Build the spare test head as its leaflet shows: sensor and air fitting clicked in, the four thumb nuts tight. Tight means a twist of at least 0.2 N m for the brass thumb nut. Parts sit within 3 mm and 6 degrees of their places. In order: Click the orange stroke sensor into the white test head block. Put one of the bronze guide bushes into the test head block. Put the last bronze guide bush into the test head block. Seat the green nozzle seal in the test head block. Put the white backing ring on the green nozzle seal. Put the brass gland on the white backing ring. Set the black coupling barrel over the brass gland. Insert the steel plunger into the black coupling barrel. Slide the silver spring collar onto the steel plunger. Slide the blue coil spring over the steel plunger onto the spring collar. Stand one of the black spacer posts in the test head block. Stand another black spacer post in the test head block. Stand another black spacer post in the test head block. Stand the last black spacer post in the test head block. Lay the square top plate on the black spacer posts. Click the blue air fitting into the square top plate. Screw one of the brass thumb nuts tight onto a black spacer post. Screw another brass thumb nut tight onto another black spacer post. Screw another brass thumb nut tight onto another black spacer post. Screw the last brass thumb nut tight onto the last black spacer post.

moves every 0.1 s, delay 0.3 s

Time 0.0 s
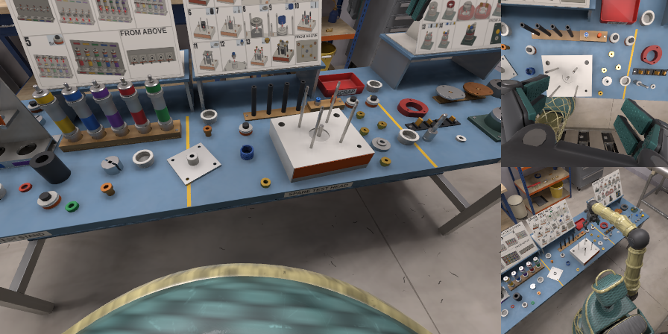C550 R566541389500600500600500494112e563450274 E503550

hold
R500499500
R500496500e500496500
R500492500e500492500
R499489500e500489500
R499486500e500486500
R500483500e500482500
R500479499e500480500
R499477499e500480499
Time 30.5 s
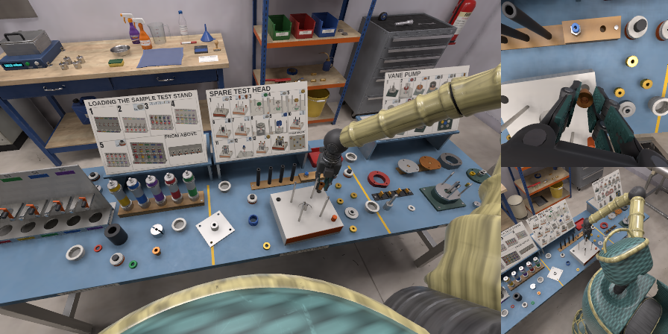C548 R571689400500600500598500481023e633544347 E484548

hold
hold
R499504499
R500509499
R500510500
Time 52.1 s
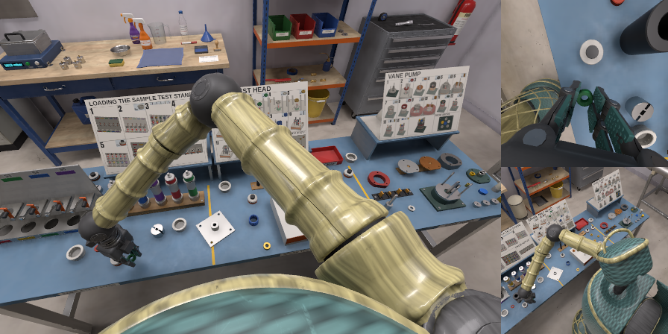C548 R396697329500600501528499596024e486563365 E484548

R546478514e541475513
R548481515e544476512
R549482515e546478511
R548482515e547478509
R548483515e548479507
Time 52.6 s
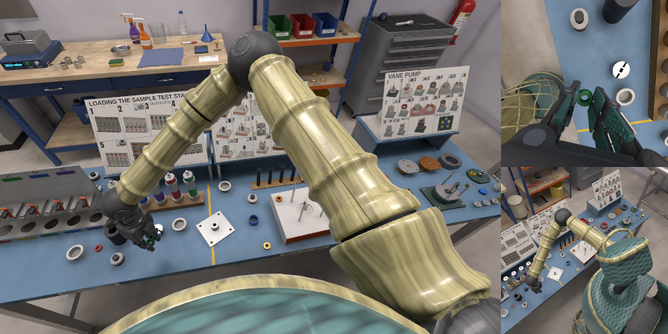C548 R419681336500600501528499596024e508548372 E484548

R549484515e549480505
R549483514e551481503
R549483514e553481501
R548483515e552482498
R548483515e554483496
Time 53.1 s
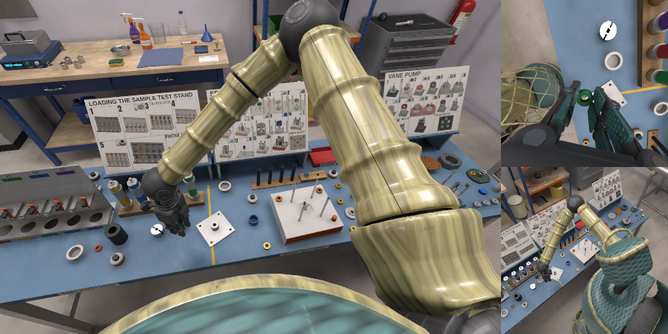C548 R445672344500600500528500596024e535536376 E484548

R548483515
R548483515500500500500
R549483515e557487487
R549483515e559491485
R549483515e557491482
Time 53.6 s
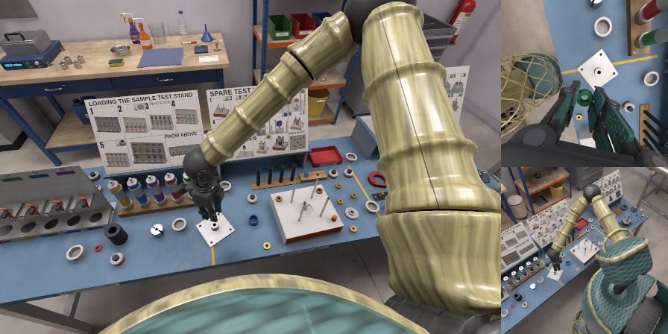C548 R471662352500600500528500596024e564527372 E484548

R549483515e556492479
R548483515e556493476
R548483514e555497474
R549485515e555500472
R550487515e553503470
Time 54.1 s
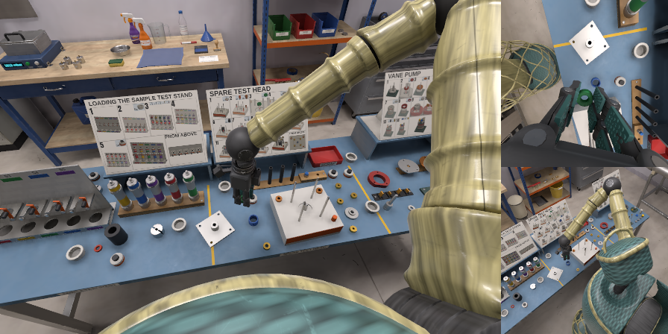C548 R498653361499600500528500596024e597522362 E484548

R551491516e551508469
R551496516e549512469
R550503515e544516471
R549511515e539520474
R545522514e531523480
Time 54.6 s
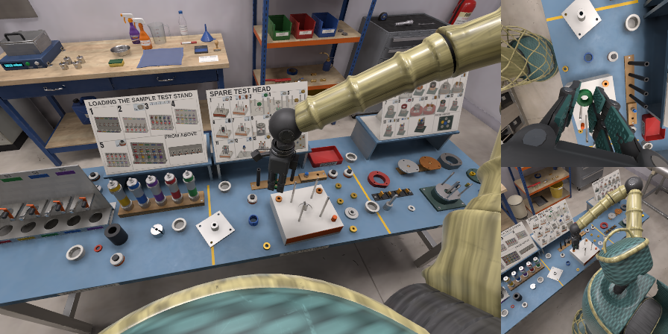C548 R524646369499600500528500596024e627525345 E484548

R539532512e521523488
R531541510e510522498
R522546507e502521506
R514548504500500499500e495519513
R508545502e491517516
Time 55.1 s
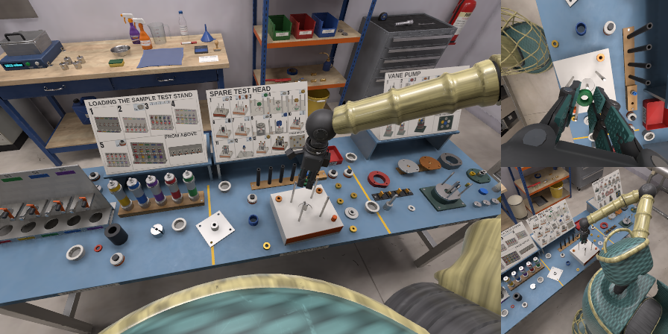C548 R548657376499600500528500596024e642537336 E484548

R504536500e491514514
R501526500e492510511
R500517500e494507508
R500511499e498505504
R499506499
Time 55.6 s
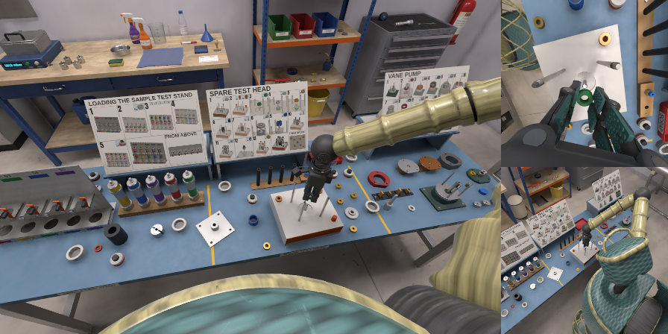C548 R554679378500600500528501596024e638545343 E484548

R499504500
R499503500
R500502500
hold
R500500499
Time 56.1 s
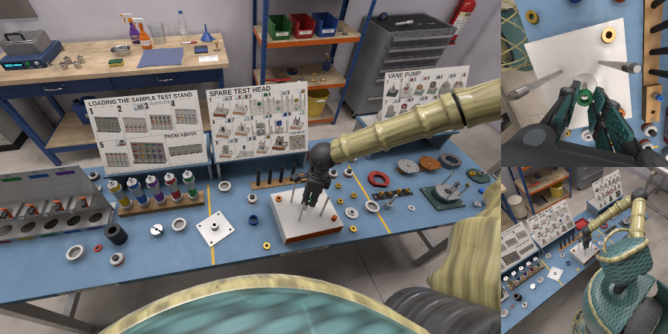C548 R554685378499600500528500596024e637547345 E484548

hold
hold
R499506500
R498511499
R498512499
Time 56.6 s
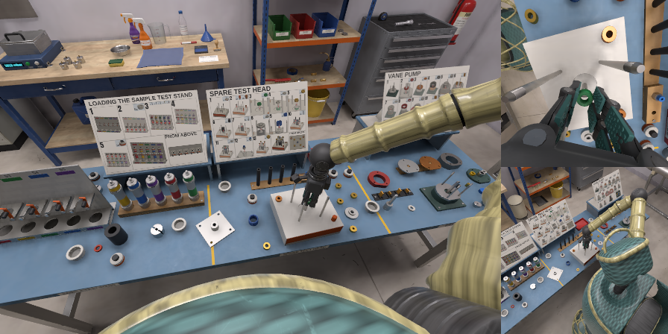C548 R554685378499600500528500596024e637547345 E484548

R499509500
R500510500
R500511499
R499515499e496509506
R499518499e495512507
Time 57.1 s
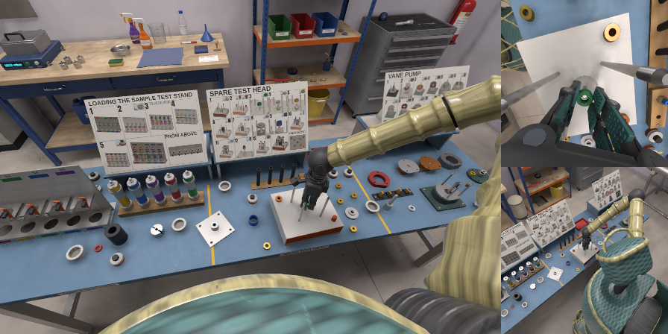C548 R553690378500600500528500596024e634549348 E484548

R500516499
R500512499
hold
R500503499
hold
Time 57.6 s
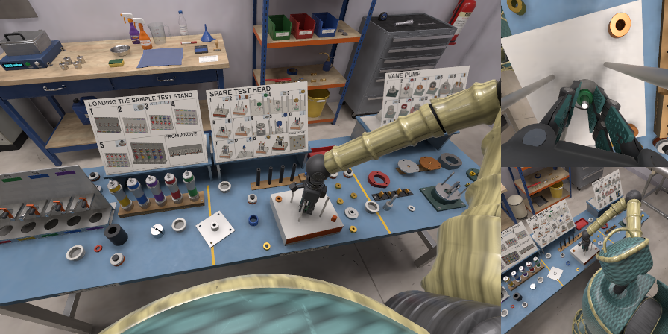C548 R553699378499600500528501596024e631554351 E484548

hold
R500503499500500500514
R500503499500500500510
hold
hold
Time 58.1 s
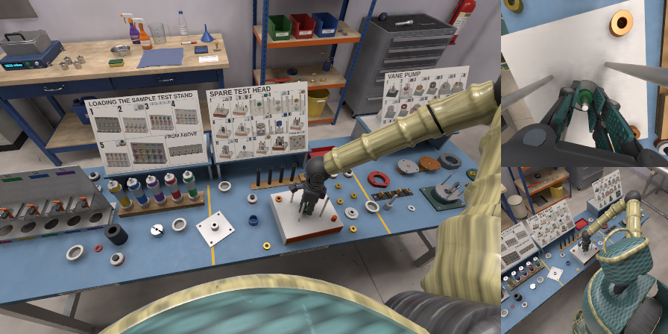C548 R553699378500600500528500596025e631554352 E484548

hold
hold
R500492500
R500480500
R499466500e513485485
R499457500e517483480
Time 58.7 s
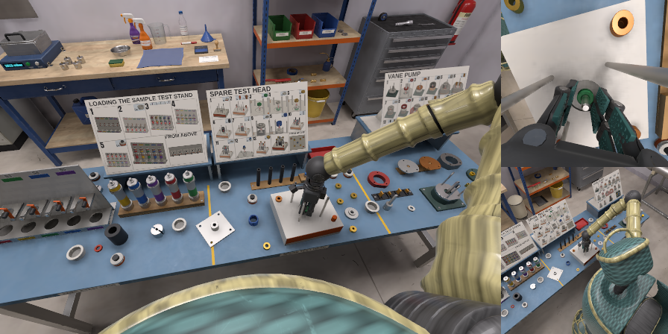C548 R553699378500600500528500596035e632553351 E484548

R499453500e516481479
R499453500e515481479
R499453500e513483480
R499453500e513485480
R499455500e512487481
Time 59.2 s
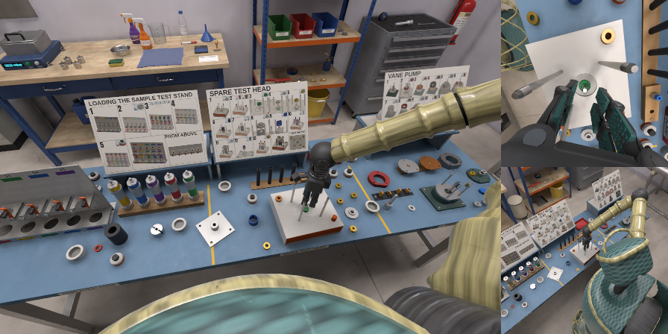C548 R553678378499600500528500596035e640543340 E484548

R499459500e509490484
R499468500e506490488
R499478500e504494492
R499489500e501498497
hold
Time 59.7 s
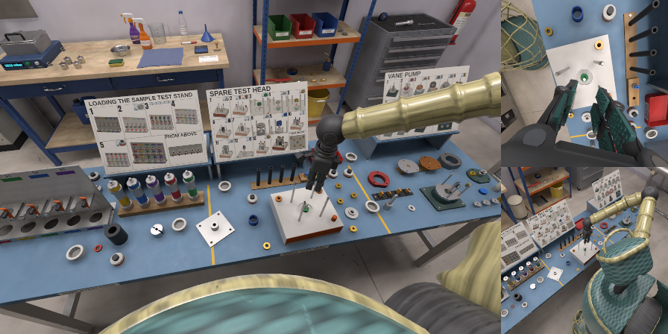C548 R553654378499600500528500596035e647537330 E484548

hold
hold
hold
hold
hold
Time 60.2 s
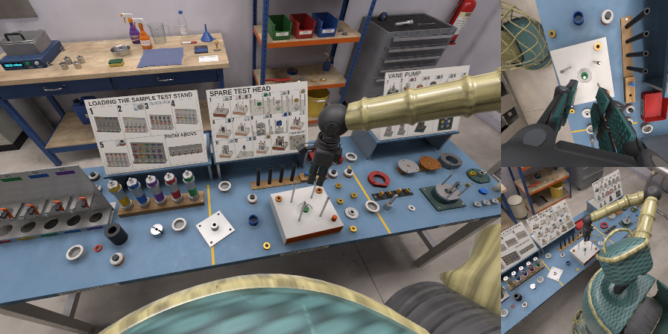C548 R553650378500600500528500596035e648536329 E484548

R499499500
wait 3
B500500497
B500500487
B500500472
R501500498 B500500459
R502499498 B500500447
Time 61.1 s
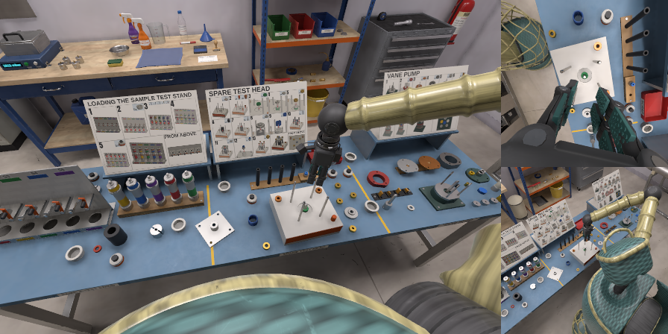C548 R553650378500600500528500596035e648536329 E484548

R501499499 B500500438
B500500431
R500500499 B500500428
B500500428
B500500431
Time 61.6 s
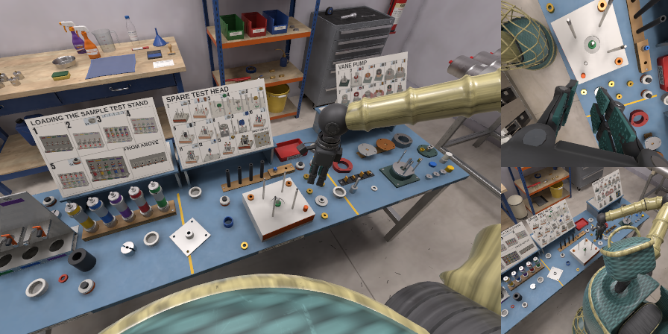C548 R553650378500600500528500596035e648536329 E484548

B500500437
B500500447
R498499500 B500500458
R498499500500500499500 B500500471
R498500500 B500500486
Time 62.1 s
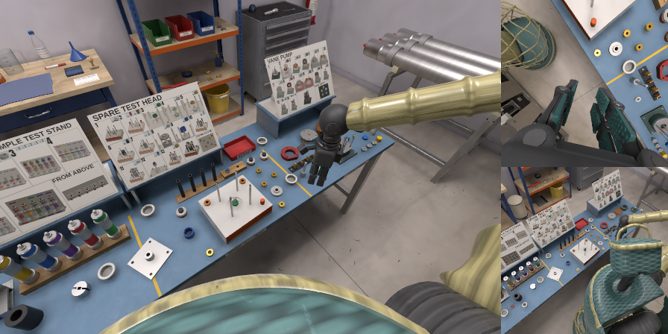C548 R554650378499600500528500596035e648537329 E484548

R497500501
R497500501
hold
hold
R502506510500500500515
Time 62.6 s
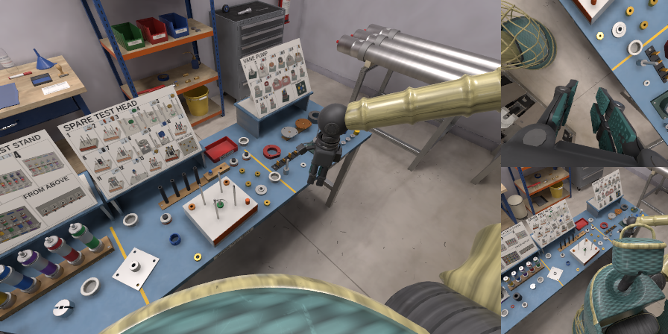C548 R553650378500600500528500596035e647536329 E484548

R503513522
R504520533
R505524540e483506522
R507525542e482509523
R507526543e481510523
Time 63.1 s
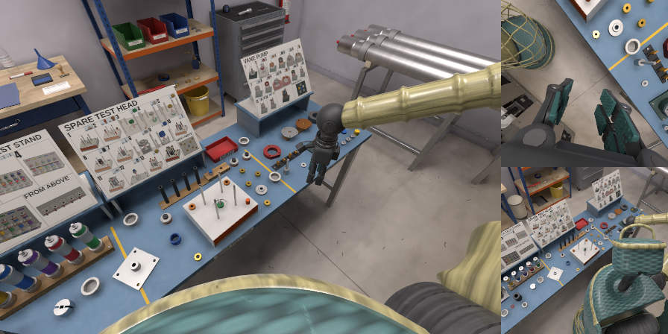C548 R554656387500600500528500596050e643536335 E484548

R507526544e482512522
R508526544e481513522
R507526544e480515522
R507526543e479517522
R507526544e478519522
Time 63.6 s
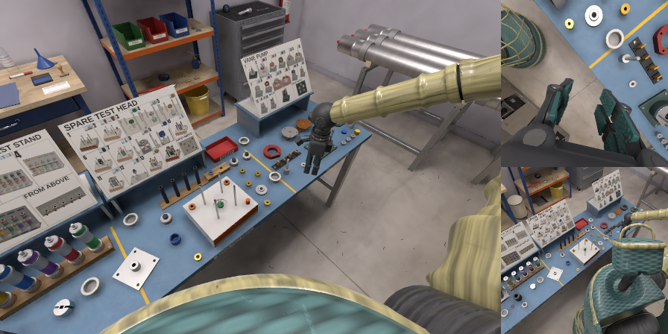C548 R558670411500600499528501596050e632542348 E484548

R507526544e478521521
R507526544e478524520
R507526543e478527519
R507529541e476529519
R506531537e476530517
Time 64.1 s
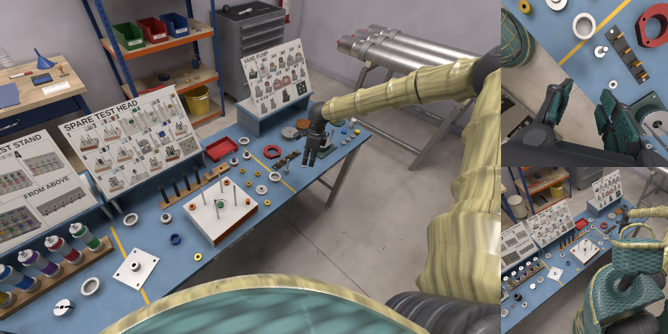C548 R562685435500600499528501596050e619553360 E484548

R503530526e481529513
R502527514
R501519506
R500511501
R499505499
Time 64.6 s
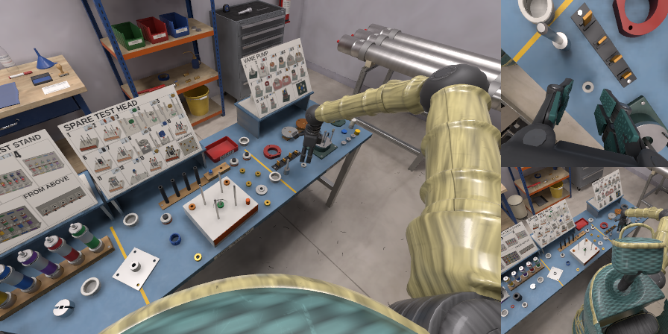C548 R564702452500600499528501596050e607569368 E484548

R500503499
hold
hold
hold
hold
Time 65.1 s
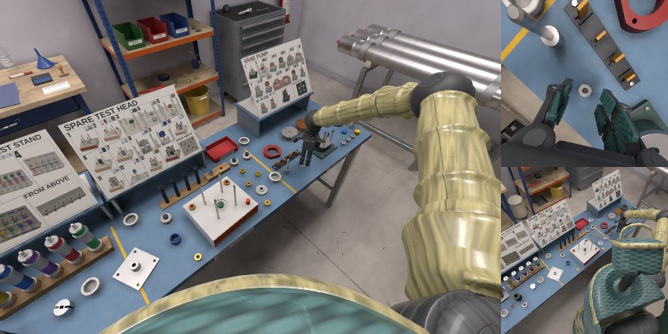C548 R565705452500600500528500596050e606571369 E484548

R499509499500500499493
R499518500
R499519500500500500500
R500515501
R500510499
R499505499
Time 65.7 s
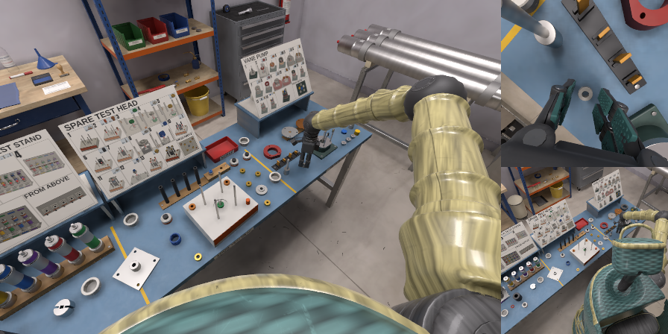C548 R565711452500600499528500596043e604575370 E484548

R499503500
hold
R500501499
R500500499500500500472
hold
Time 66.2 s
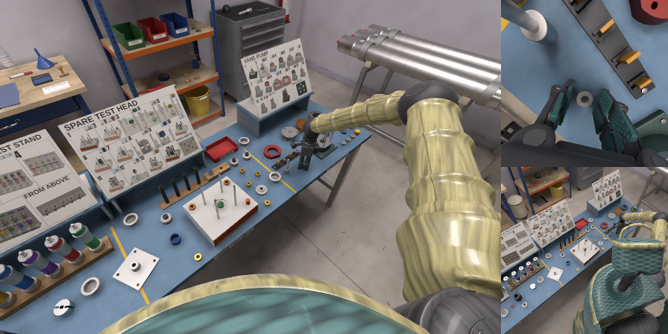C548 R565715453500600500528500596043e602578371 E484548

hold
hold
hold
hold
hold
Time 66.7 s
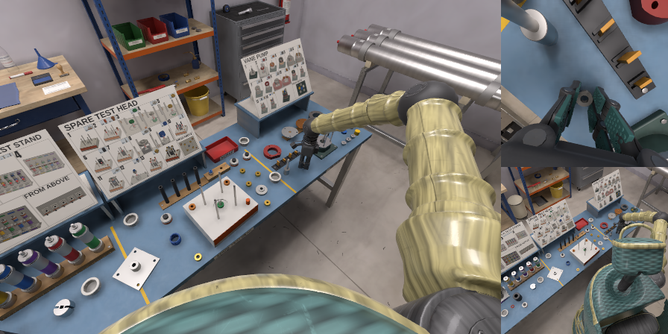C548 R565715453500600500528500596024e602578371 E484548

hold
R499487500e507492496
R498473499500499500500e511483496
R494459498500497500500e511472494
R489452496500496500500e510468494
R482451494500496500500e508468494
R475453492499496500500e503470496
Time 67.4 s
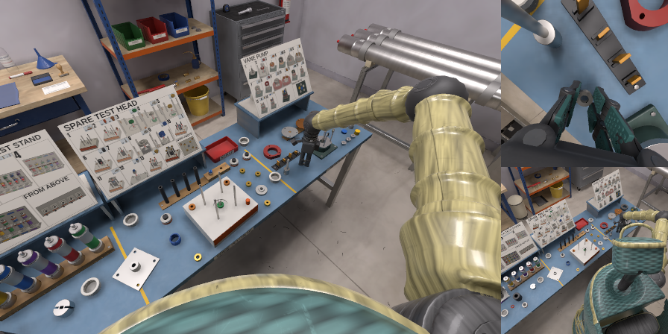C548 R563705452500600500526500597024e606571369 E484548

R468458490499496500500e497474499
R462463488499496500500e494475499
R457470486499496500500e488478502
R454474485500496500500e484480504
R453479483500496500500e482483505
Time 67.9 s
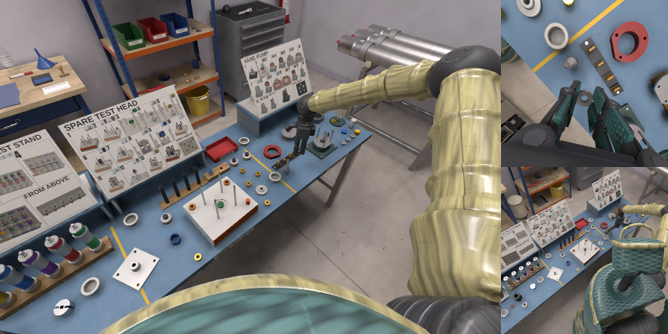C548 R549681447500600500519500598024e607554367 E484548

R452480481500497500500e481484505
R454482479499497500500e482485504
R455482477499496500500e481485504
R457482473500496500500e482484503
R457482471500496500500e484483501
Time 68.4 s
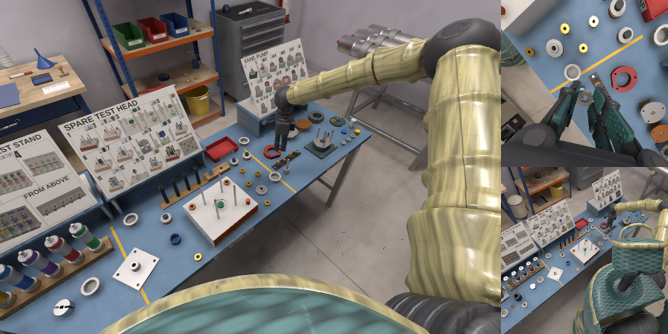C548 R524669437500600501512499599024e598544369 E484548

R459482469499497500500e483484501
R460483468499497500500e482484501
R462483467500496501500
R463484465500497501500
R464484463499497500500e481484500
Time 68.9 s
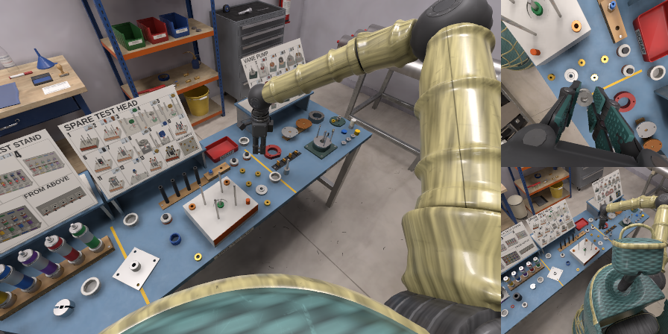C548 R502660421501600501505499600024e587535370 E484548

R465486461499496500500e481487500
R465491461499496500500e479487500
R465497461499496500500e474491502
R466508463500495500500e471498505
R469520465500494500500e468505507
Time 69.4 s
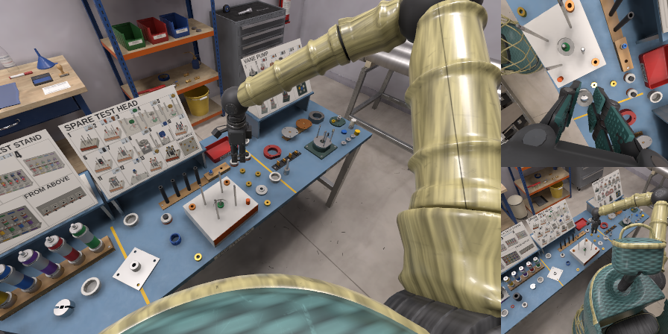C548 R482652401500600500498500600024e576526370 E484548

R475534471499495501500e468515510
R482543480500495501500e471522511
R489546488500495501500e476526511
R494544493500496500500e481527510
R497535497
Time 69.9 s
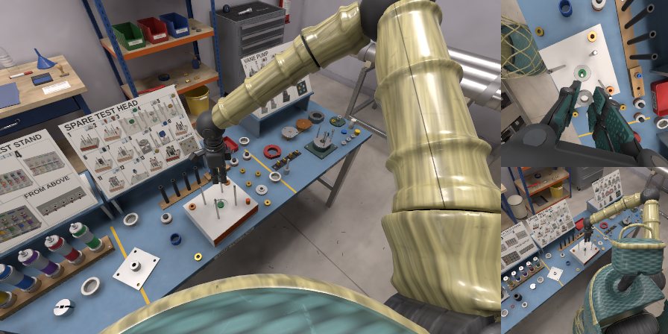C548 R468666384501600500488500599024e559531375 E484548

R499525499501499501500
R500516500
R501511500
R501507500
R500504500
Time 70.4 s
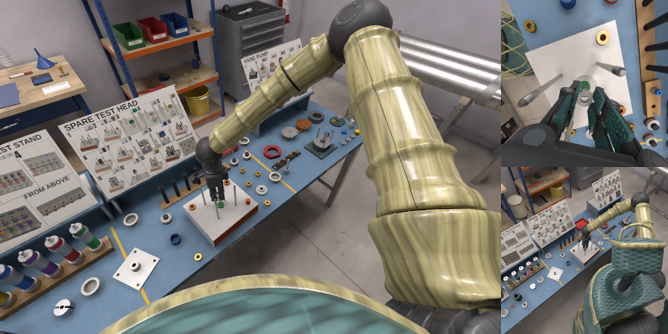C548 R466683382500600501484499599024e551541378 E484548

R500503499
R500502499
hold
R500500500
hold
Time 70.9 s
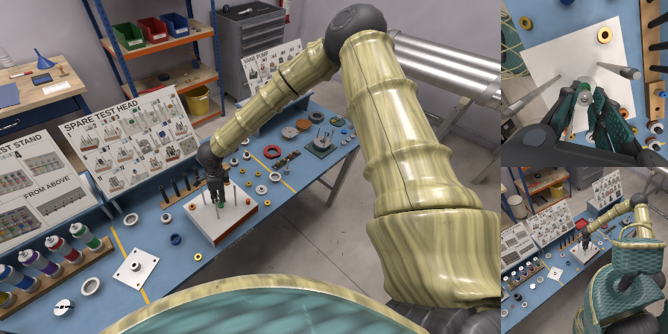C548 R466686382500600501484499599024e550543378 E484548

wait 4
R500500500
hold
hold
R501505501e501506501
R502511502e500510502
R501512501e498509502
R500511501e497508502
R500513500e496510502
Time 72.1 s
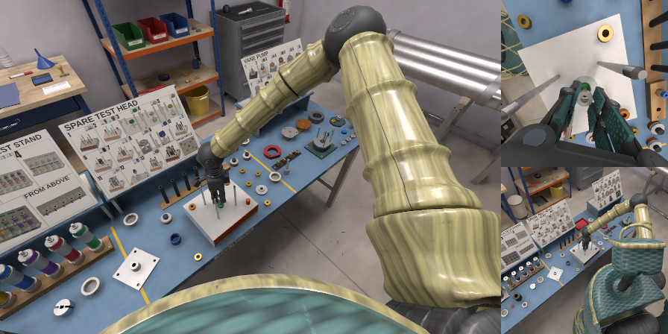C548 R467688382500600501484499599024e550545379 E484548

R500514500e496510502
R500513500e496510502
R500511499
R500507499
R500502500
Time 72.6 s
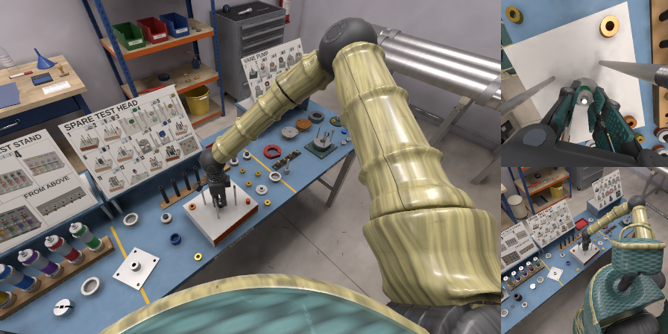C548 R467696383500600501484499599024e548550380 E484548

hold
hold
R500500500500500500515
R500500500500500500510
hold
hold
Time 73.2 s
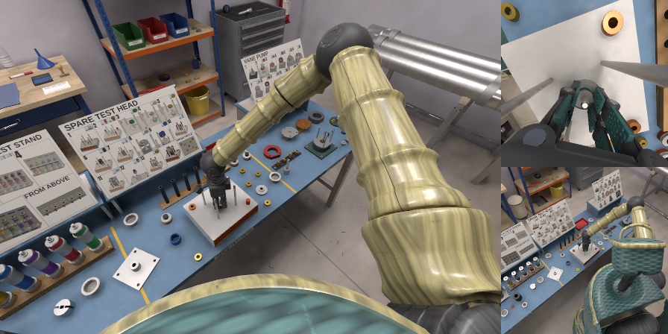C548 R467697383500600500485499599024e548551380 E484548

hold
hold
R500487500
R500473500
R499460498e512474494
R498453495e516472493
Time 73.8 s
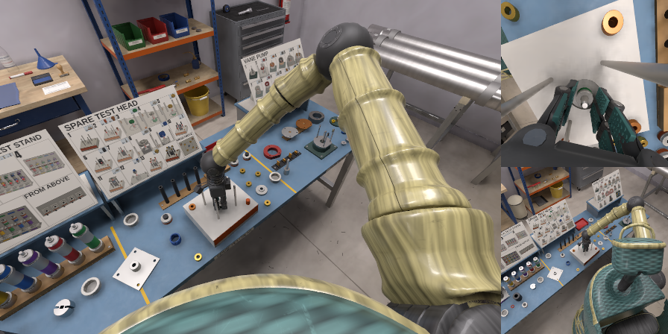C548 R467697382500600500484500599034e548549380 E484548

R497449493e514468491
R496449491e510466489
R494451484499500499500e509469489
R491455476499500499516e504471489
R488466467e494474490
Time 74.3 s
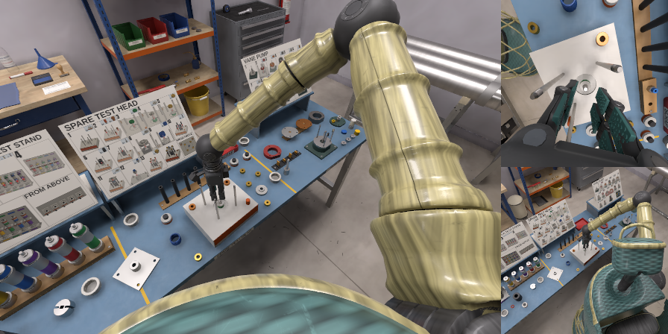C548 R466673380499600501484499599034e555532375 E484548

R484479459e484480492
R482495455e475489496
R481508453e467497499
R482519455e462504501
R485527458e460511502
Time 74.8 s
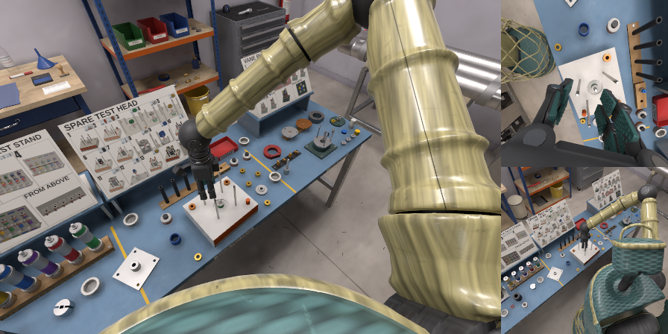C548 R460655364500600501484499599050e550520371 E484548

R487535464e460518503
R489541470e461524504
R491545477e465530505
R493547482e468535505
R496550487e473538506
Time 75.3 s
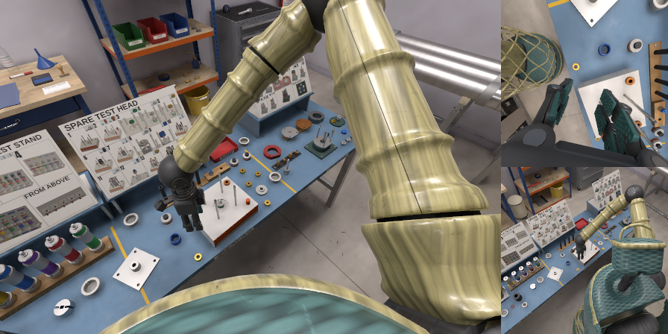C548 R452669341501600501484500599050e528527372 E484548

R498549492e479539506
R499542496e484535504
R500533499e490527503
R500521499
R500512499
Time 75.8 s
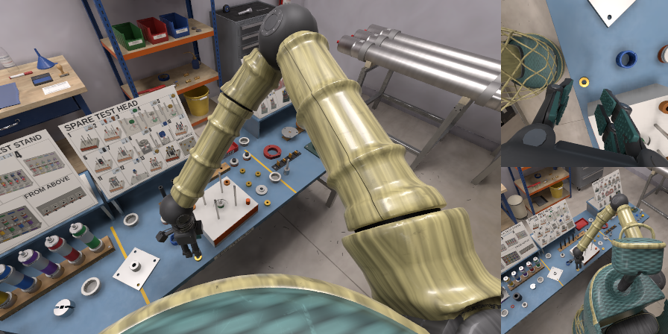C548 R449695334501600500485500599050e513547374 E484548

R500506500
R500504500
hold
hold
hold
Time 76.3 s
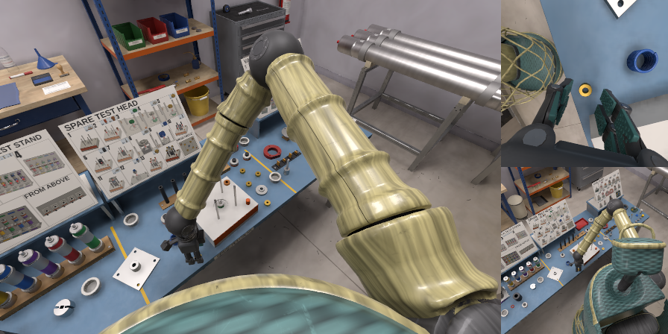C548 R449704334501600500485500599050e511553375 E484548

R500509501500500500493
R500519502
R500522501e498521502
R500519500
R501512500
